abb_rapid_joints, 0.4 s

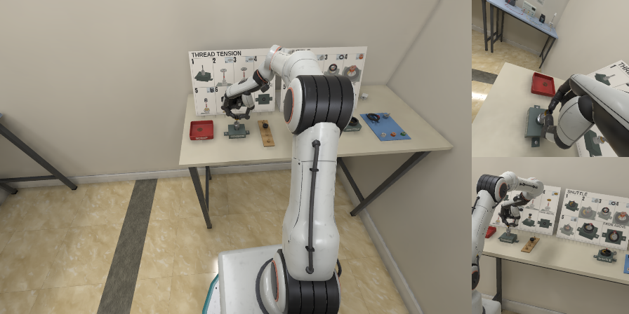R joints 7 34 75 17 82 -109, 704 63 90, -8 6 -100, 42 91 2, 4, tips 25 47 155, 26 81 158, 10 63 91, -14 60 82, -31 59 74. Torso joints 440. Camera 19 147 642, 64 -8 -77, -12 -99 0
MoveAbsJ [7.4,34.0,74.8,17.4,81.8,-108.5], vmax, fine, tool0;
g_MoveTo 3.6;
Set_thumb [24.6,47.2,155.0];
Set_index [25.8,80.7,157.6];
Set_middle [9.5,63.5,91.1];
Set_ring [-13.8,59.9,81.8];
Set_little [-30.8,58.7,73.7];
Set_torso [440.0];

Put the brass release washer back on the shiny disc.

MoveAbsJ [7.5,34.1,75.2,17.7,81.2,-108.8], vmax, fine, tool0;
g_MoveTo 0.0;
Set_thumb [25.2,52.7,152.9];
Set_index [26.7,75.5,155.2];
Set_middle [9.5,63.5,91.0];
Set_ring [-13.9,60.2,81.6];
Set_little [-30.4,58.7,73.6];
